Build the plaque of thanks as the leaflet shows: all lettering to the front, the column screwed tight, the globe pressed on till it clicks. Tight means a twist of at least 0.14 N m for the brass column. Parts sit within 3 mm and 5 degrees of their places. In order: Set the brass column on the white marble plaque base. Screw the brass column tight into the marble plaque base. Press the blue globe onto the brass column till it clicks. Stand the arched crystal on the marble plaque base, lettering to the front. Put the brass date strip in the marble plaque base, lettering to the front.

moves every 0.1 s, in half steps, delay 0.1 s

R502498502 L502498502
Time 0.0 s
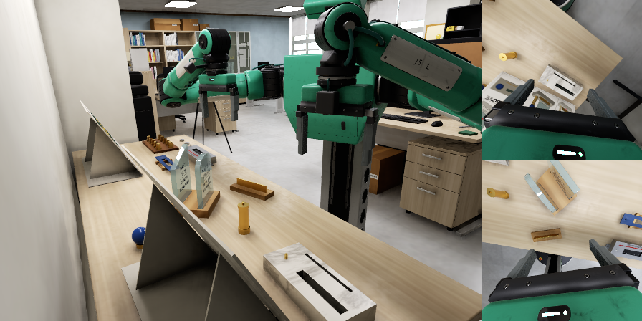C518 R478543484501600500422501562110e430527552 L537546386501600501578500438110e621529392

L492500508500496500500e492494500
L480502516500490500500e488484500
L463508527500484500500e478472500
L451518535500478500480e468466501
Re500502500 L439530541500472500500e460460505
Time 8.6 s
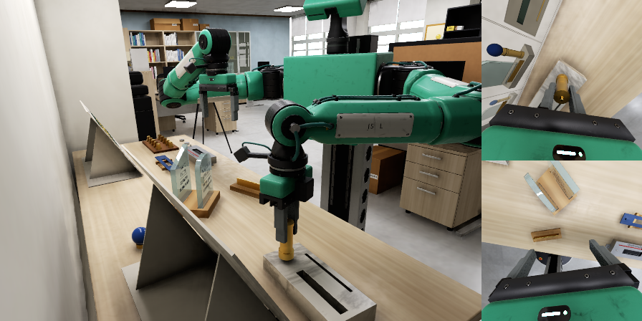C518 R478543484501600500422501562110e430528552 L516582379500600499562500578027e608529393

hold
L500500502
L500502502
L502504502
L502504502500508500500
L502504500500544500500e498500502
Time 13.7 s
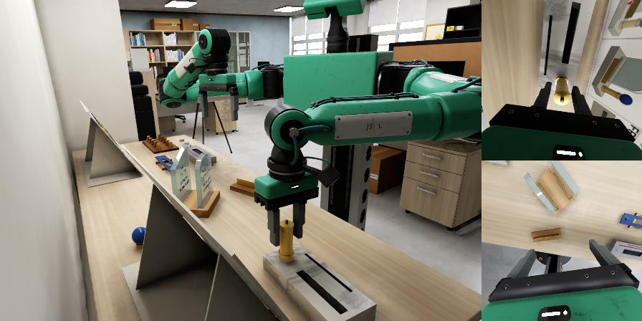C518 R478543484501600500422501562110e430527552 L516584379500600499416500445042e608526393

L500498502502384502500
L500498502500386502500e492500500
L502500502500386500500
L502496500500386500500
L502496500500386502500e496504502
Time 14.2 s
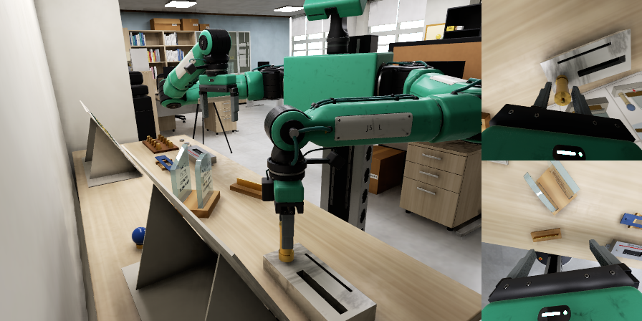C518 R478543484501600500422501562110e430528552 L516584379501600499495499400042e608528393

L502500502500386502500
L502498502500384502500e496504502
L500502502502384502500
L500498502500386502500e494500500
L502500502500386502500
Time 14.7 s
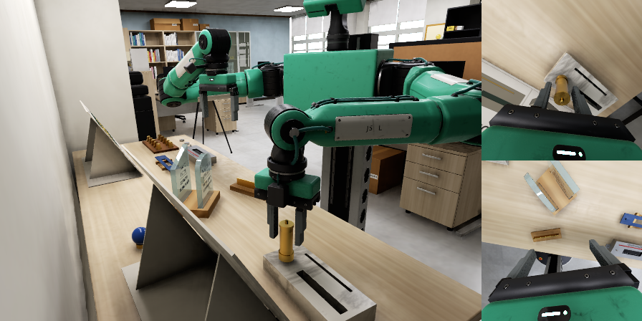C518 R478543484501600500422501562110e430527553 L516584379500600500589500455042e608529394

L502496502500386502500
L502496500500386502500e498506502
L502498502500386502500
L500498502500384502500e492500500
L502500502502392502500
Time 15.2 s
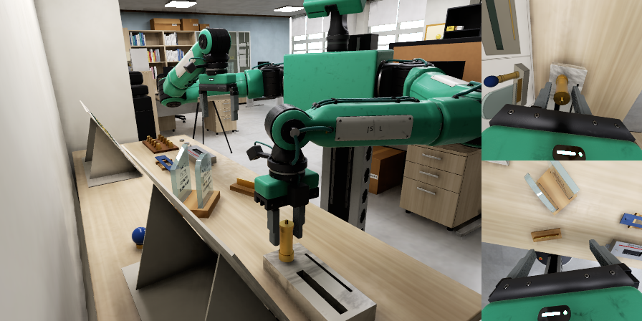C518 R478543484501600500422501562110e430527553 L516584379500600500584500554042e608529394

L500496500500432502500
L502496500500474500500
hold
L502498502500500500460
L500498502500500500460
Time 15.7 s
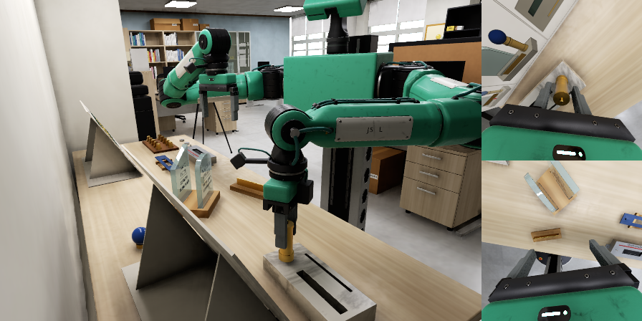C518 R478543484501600500422501562110e430528552 L516584379500600500546500589042e608530393

L502498502500500500471
hold
L502498502500508500500
L502498502500548500500
L502498502500590500500
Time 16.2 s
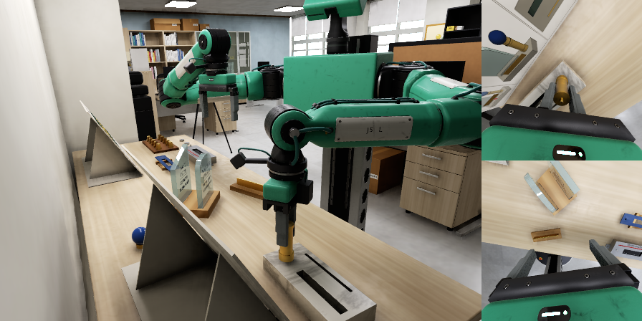C518 R478543484501600500422501562110e430528552 L516584379500600500548500588027e608530393

L502498502500610500500e496498502
L502498502500614498500
L502498502498614498500
L502498502498614498500e494494500
L502498502498614498500
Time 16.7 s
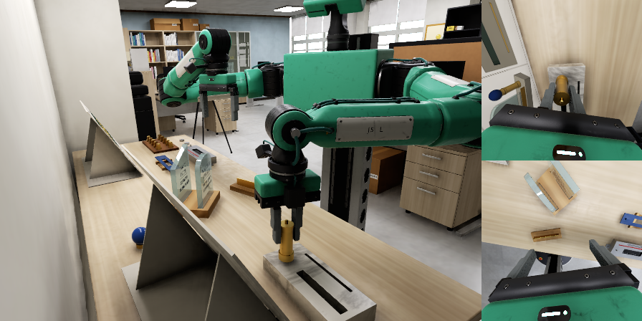C518 R478543484501600500422501562110e430527553 L516584379500600500599500514027e608530394

L502498502498616498500
L500498502498616498500e492498502
L500498502498614496500
L500498502498614496500e490492502
L500498502496616498500
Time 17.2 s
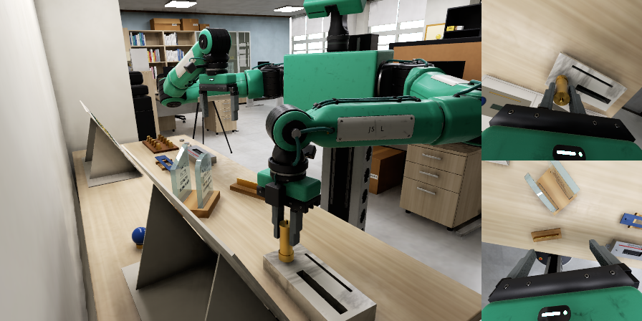C518 R478543484501600500422501562110e430527553 L516584379500600501562501422027e608528393

L500498502496616498500
L500498502496614498500e492496502
L500498502496614498500
L498498502496616498500
L498498502496616500500e494496500
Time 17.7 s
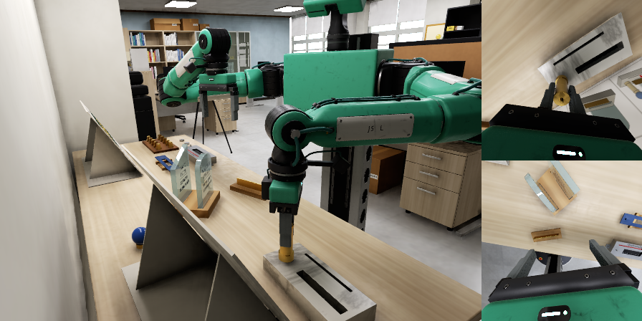C518 R478543484501600500422501562110e430527553 L516584379501600501464501407027e608527393

L498498502496614500500
L498498504498614500500
L500498504498616500500e496496500
L500498504498616500500
L500498504498616500500
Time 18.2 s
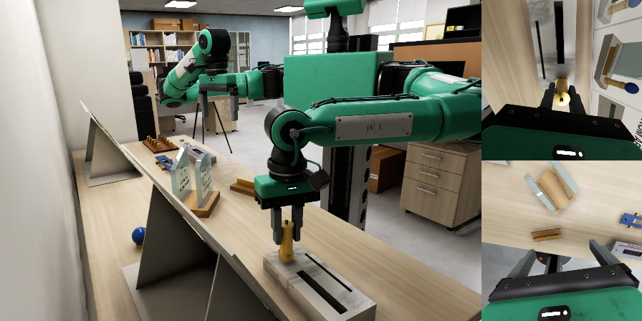C518 R478543484501600500422500562110e430528552 L516584379501600500401501485027e608526393

L500498504498614500500e494498500
L500498504498614500500
L500498504498616500500
L502498504498608498500e494500502
L502498504498568498500
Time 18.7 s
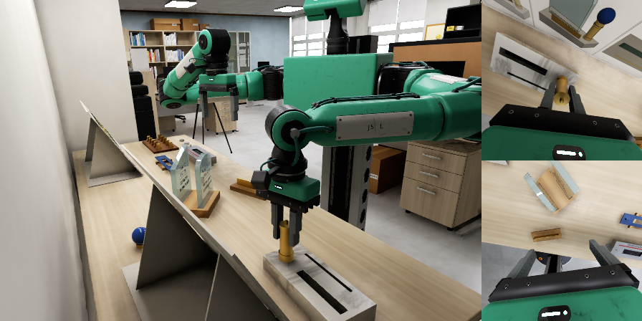C518 R478543484501600500422501562110e430528552 L515584379500600499437500578027e608526393

L502498504498526500500
hold
hold
L502498504498500500515
hold
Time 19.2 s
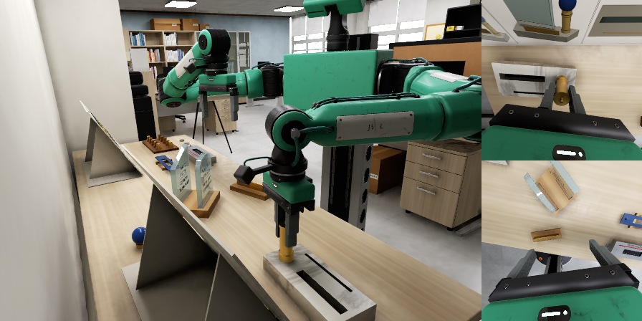C518 R478543484501600500422501562110e430527553 L515584379499600500464500593027e608526393

hold
hold
L502498500500492500500
L502498500500454500500
L502498500500410500500
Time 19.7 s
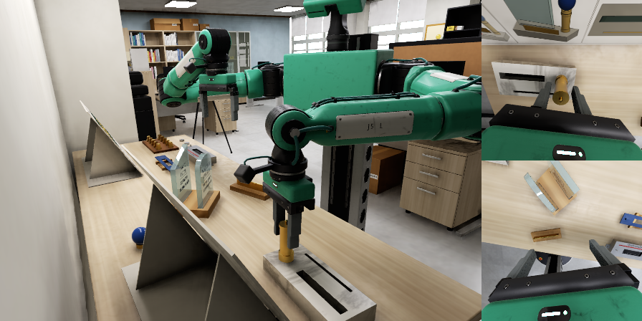C518 R478543484501600500422501562110e430527553 L516584379500600499462501593042e608526393

L502500502500390502500e490504500
L502500502500386502500
L502498502500386502500
L500496500500384502500e492500502
L502498502500384500500
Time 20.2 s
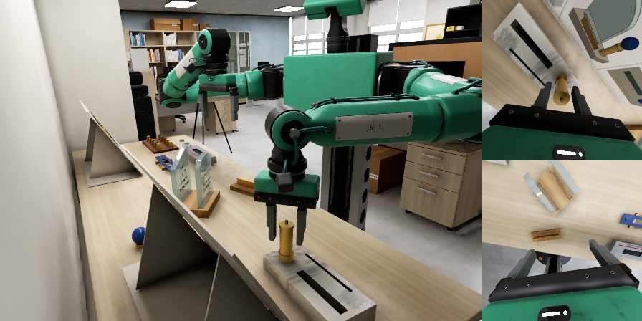C518 R478543484501600500422501562110e430528552 L516584379500600499403500525042e608527393

L502498502500386500500
L502500502500386502500
L502498500500386502500e498504502
L502498502500386502500
L502498502500384502500e496504502
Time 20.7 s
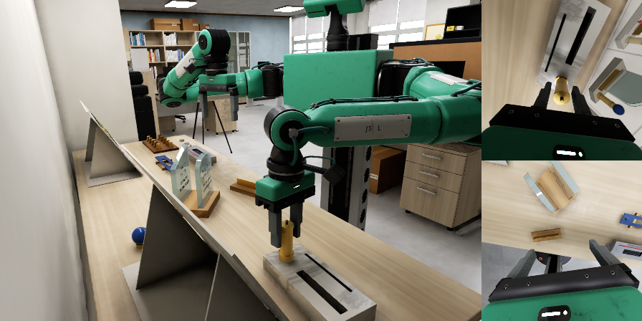C518 R478543484501600500422501562110e430527553 L516584379501600499430500429042e608528393

L502500502502384502500
L502496500502386502500e494502500
L502498502500386500500
L502496502500386500500
L500496502500386502500e496506502
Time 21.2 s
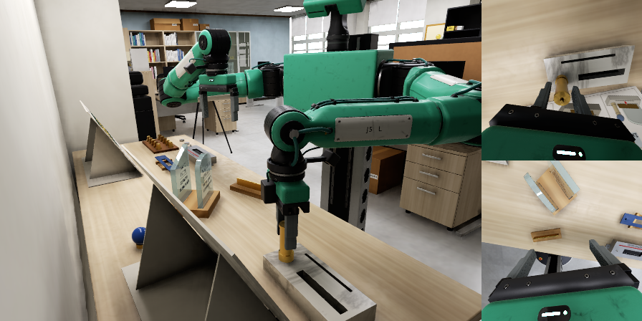C518 R478543484501600500422501562110e430527553 L516584379501600500516500401042e607529394

L502498502500384502500
L502500502500384502500e498506502
L502500502500386502500
L500498500500386502500e494502500
L502498502500386502500
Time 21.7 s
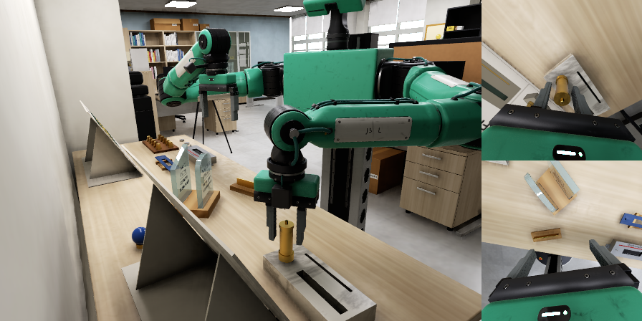C518 R478543484501600500422501562110e430526553 L516584379500600500597499474042e608530394

L502496500500386502500
L502496500500392502500
L502500502500432502500
L500500502500474500500
L500498502
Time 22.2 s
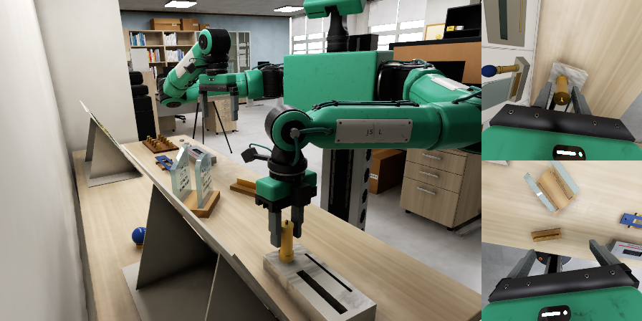C518 R478543484501600500422501562110e430527552 L516584379500600500580500560042e608532394

L502498502500500500460
L502498502500500500460
L502498502500500500468
hold
L502498502500508500500e494492500
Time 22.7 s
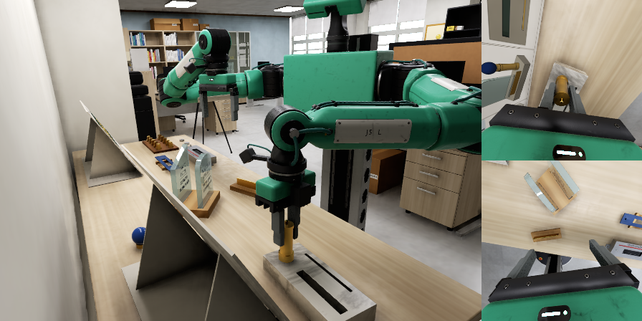C518 R478543484501600500422501562110e430527553 L516584379500600500578500562027e608532394

L502498502500546500500
L502498502500590500500
L502498502500610498500
L502498500500614498500e490490500
L502498500500614498500
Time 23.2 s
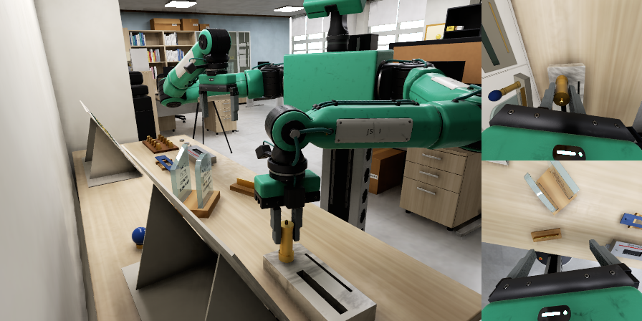C518 R478543484501600500422501562110e430527553 L516584379500600500599500514027e608531394

L502498500498616498500
L500498500498616498500
L500498500498614496500e488490502
L500498500498614496500
L500498500496614498500
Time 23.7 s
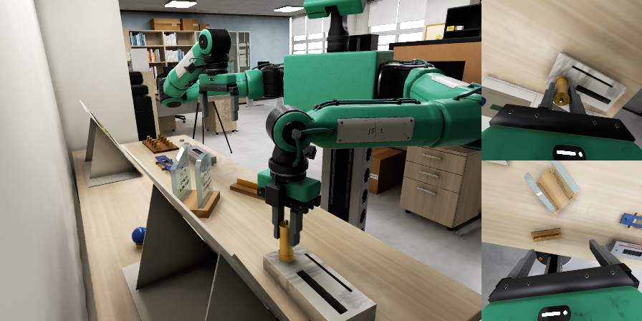C518 R478543484501600500422501562110e430527552 L516584379500600501562501422027e608530394

L500498500496616498500
L498498502496616498500e492494502
L498498502496614498500
L498498502496614498500
L498498502496616500500e494496500
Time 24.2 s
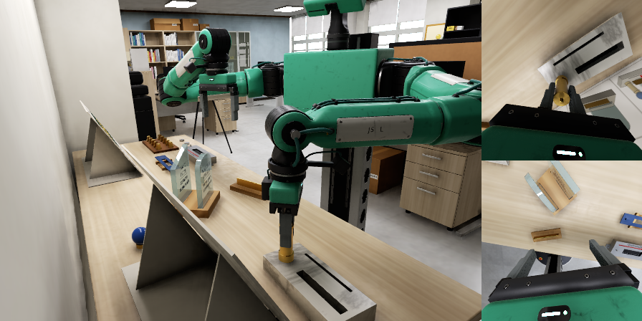C518 R478543484501600500422500562110e430526553 L516584379501600501464501407027e608528394

L498498504496616500500
L498498504498616500500
L498498504498614500500e494494500
L498498504498614500500
L500498506498616500500
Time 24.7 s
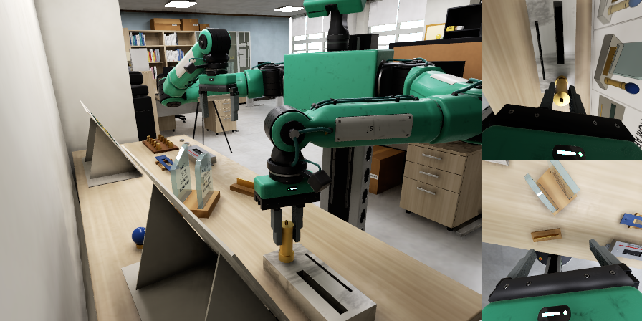C518 R478543484501600500422500562110e430527553 L516584379501600499401501485027e608527393

L500498506500616500500
L500498506500616500500e496496502
L500498506500614500500
L502498506498608498500
L502498504498570498500
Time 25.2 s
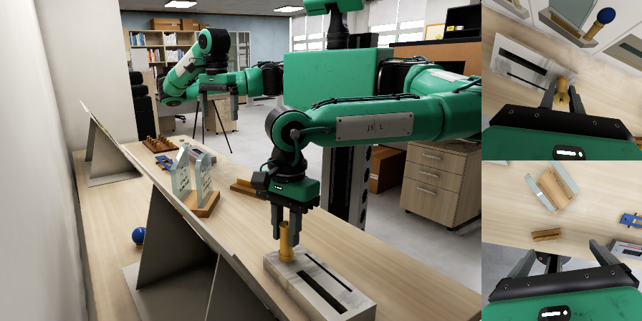C518 R478543484501600500422501562110e430526553 L515584379500600500437500578027e608526393

hold
hold
hold
L502498504498500500515
hold
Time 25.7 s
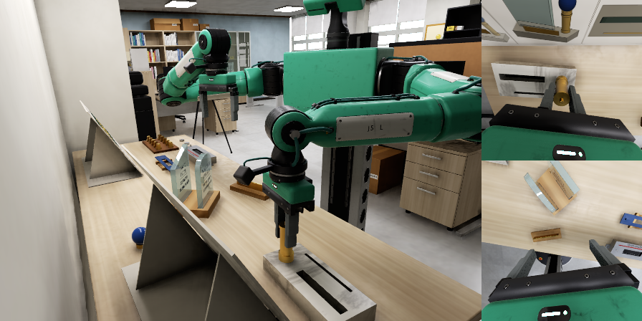C518 R478543484501600500422501562110e430526553 L515584379499600500464500593027e608527393

hold
hold
L502498500500474500500
L502498500500430500500
L502498502500398500500
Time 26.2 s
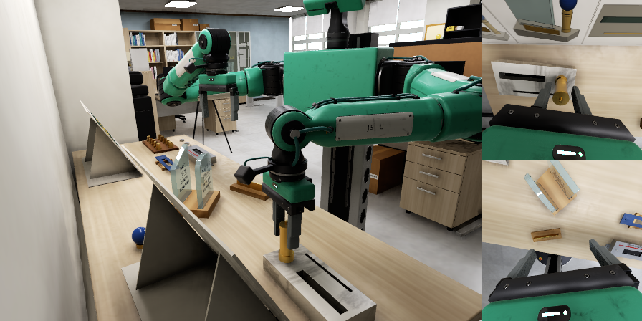C518 R478543484501600500422501562110e430526553 L516584379500600499458501591042e608527393

L502498502500386502500e496504502
L502498502500386502500
L502498502500386502500
L502500502502386502500e490504500
L502498500502384502500
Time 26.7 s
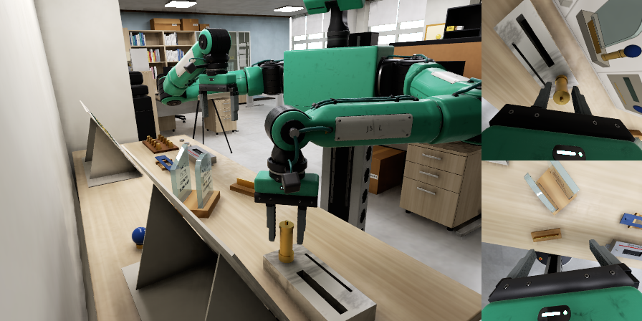C518 R478543484501600500422500562110e430526553 L516584379500600499401500515042e608528394

L502496500500384500500
L502496502500386500500
L502498502500386502500e494506502
L502500502500386502500
L502498502500386502500e492502500
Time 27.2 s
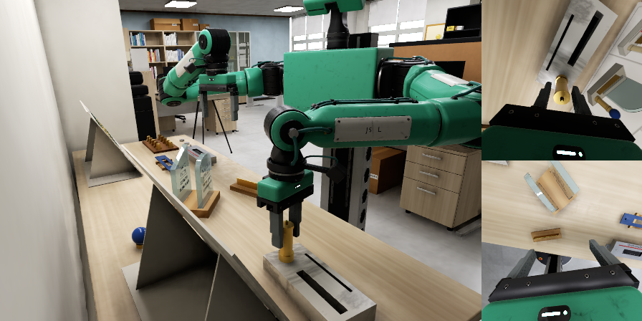C518 R478543484501600500422501562110e430526553 L516584379501600499437500422042e608529394

L502500502502384500500
L502498500502384502500
L500498502500386502500
L502498502500386500500e492502502
L502498502500386500500
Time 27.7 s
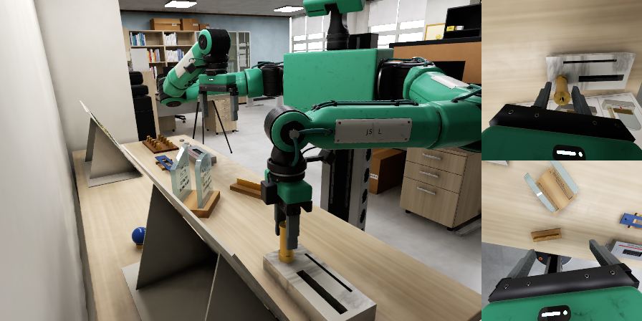C518 R478543484501600500422501562110e430527553 L516585379501600500536499407042e608531394

L502496500500386502500
L502500502500386502500
L502498500500384502500e496508502
L502498502500384502500
L502498502500386502500
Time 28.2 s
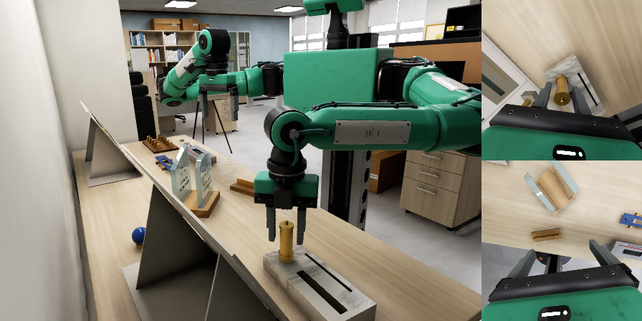C518 R478543484501600500422501562110e430526553 L516585379501600500599499484042e607533394

L502500502500386502500e498510502
L500498502500410502500
L500496502500454500500
hold
hold
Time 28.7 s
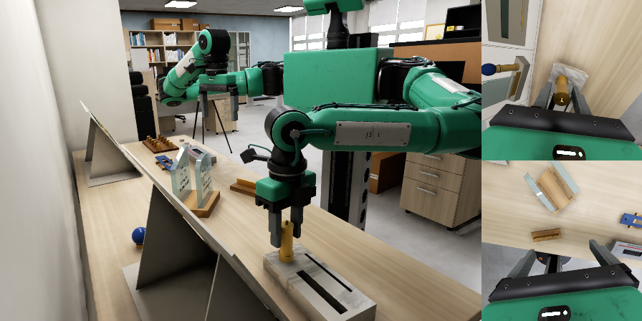C518 R478543484501600500422501562110e430526553 L516584379500600500579500562042e607535394

L502498500500500502460
L502498500500500502460
L504498502500500500466
hold
L502500502500526500500
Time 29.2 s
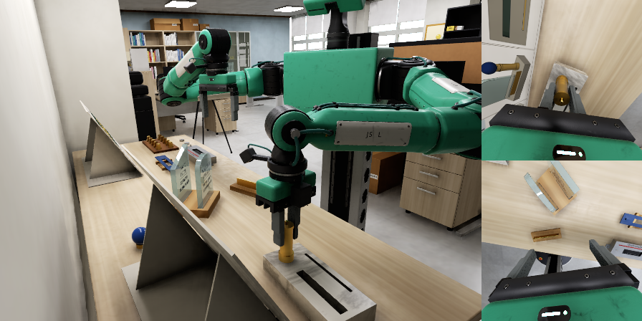C518 R478543484501600500422501562110e430526553 L515584379500600500578500562027e607535394

L502500502500570498500
L502500502500602498500e492490500
L502500500500614498500
L502500500500614498500
L502500500498614498500e494492500
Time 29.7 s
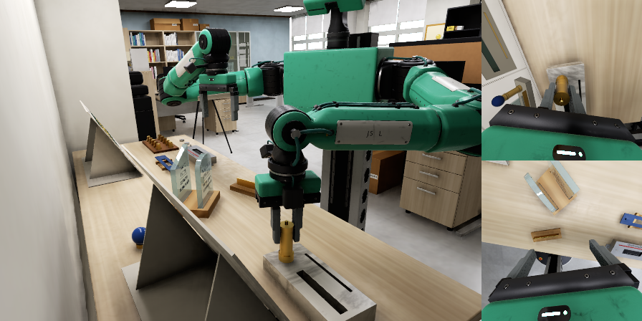C518 R478543484501600500422501562110e430526553 L516584380500600500600500503027e608533394

L502500500498614498500
L500500500498616496500
L500500500498616496500e490492502
L500500500496616498500
L500500500496614498500
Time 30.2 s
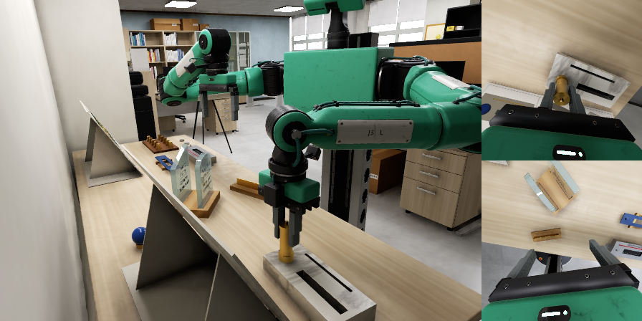C518 R478543484501600500422500562110e430526553 L516584379500600501562501421027e608531394

L500500500496614498500e492494500
L498500502496614498500
L498500502496616498500
L498500502496616500500e494490500
L498500502496616500500
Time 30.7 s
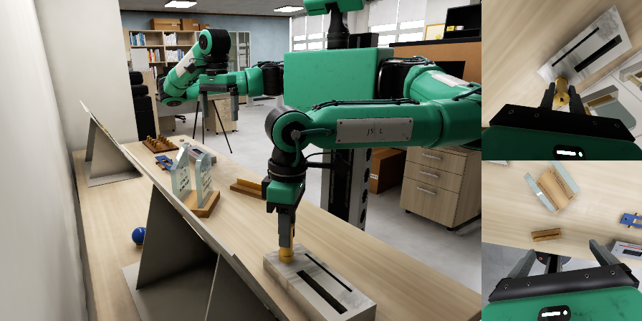C518 R478543484501600500422500562110e430526553 L516584379501600501454501411027e608530394

L498500504496614500500
L498500504496614500500
L498500504498616500500e496492500
L500500504498616500500
L500500506498616500500
